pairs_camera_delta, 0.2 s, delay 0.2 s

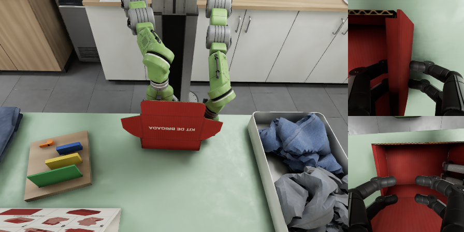R -51 -10 834, -2 63 78, 100 3 0, 29, tips 18 -23 130, 18 23 131, -18 23 131, -18 -23 131. L 101 76 935, -25 60 76, 97 15 20, 7, tips 18 12 129, 18 -11 128, -18 -11 129, -18 11 129. Base. Camera 1590, 3 -62 -78

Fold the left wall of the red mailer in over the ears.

R: position x=+0 y=-29 z=-34 rotation rx=-3.6 ry=+15.0 rz=+15.9 grip=+1 thumb thumb_x=+0 thumb_y=+0 thumb_z=+0 index index_x=+0 index_y=+1 index_z=+0 middle middle_x=+0 middle_y=-1 middle_z=+0 ring ring_x=+0 ring_y=+1 ring_z=+0 | L: position x=+0 y=+5 z=+5 rotation rx=+0.0 ry=+0.0 rz=+0.0 grip=-7 thumb thumb_x=+0 thumb_y=-3 thumb_z=-1 index index_x=+0 index_y=+6 index_z=-2 middle middle_x=+0 middle_y=+10 middle_z=-6 ring ring_x=+0 ring_y=-9 ring_z=-4
